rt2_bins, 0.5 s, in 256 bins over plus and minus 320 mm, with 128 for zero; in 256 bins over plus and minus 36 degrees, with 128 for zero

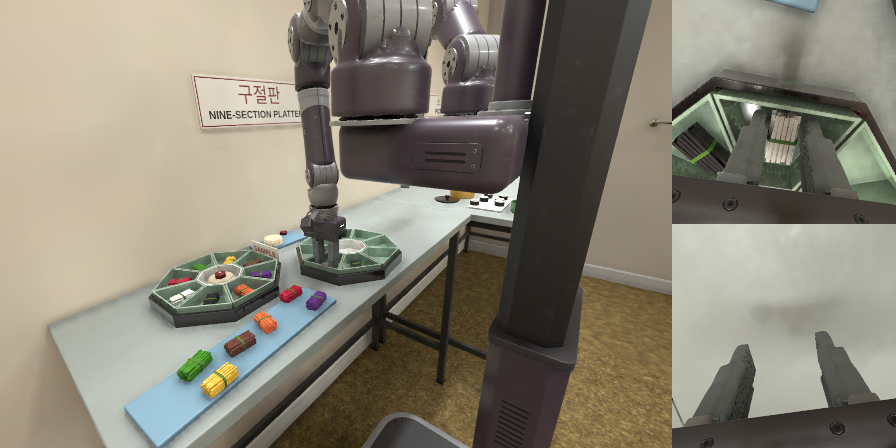R 302 -401 154, 0 -1 -100, -12 99 -1, 55. L 296 48 31, 0 0 -100, 99 11 0, 31. Base. Camera -167 553 372, 61 -72 -33, -77 -63 -4

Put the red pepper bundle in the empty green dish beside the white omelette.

0 128 128 128 128 128 128 106 127 135 141 128 128 127 170 128 128 128
